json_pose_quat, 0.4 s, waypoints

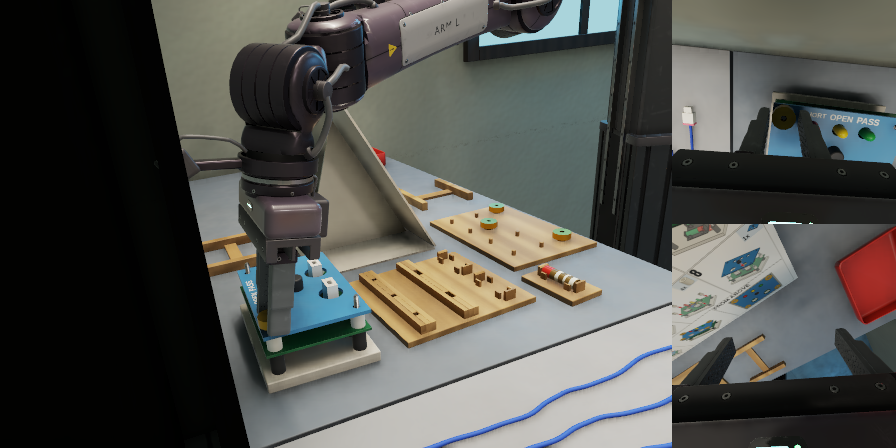R 429 -112 212, 0 0 -100, 0 -100 0, 110. L 459 534 80, 15 8 -99, 47 -88 0, 31. Base. Camera 334 938 322, 13 -93 -36, -99 -10 -9
{"right": {"position": [0.429, -0.112, 0.212], "rotation": [0.001, 1.000, 0.000, -0.001], "gripper": 0.110}, "left": {"position": [0.459, 0.534, 0.080], "rotation": [0.020, -0.967, -0.241, -0.082], "gripper": 0.031}, "base": [0.000, 0.000, 0.000]}

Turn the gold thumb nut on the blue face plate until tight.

{"right": {"position": [0.429, -0.111, 0.212]}, "left": {"position": [0.461, 0.534, 0.080], "rotation": [0.058, -0.753, -0.652, -0.065]}}
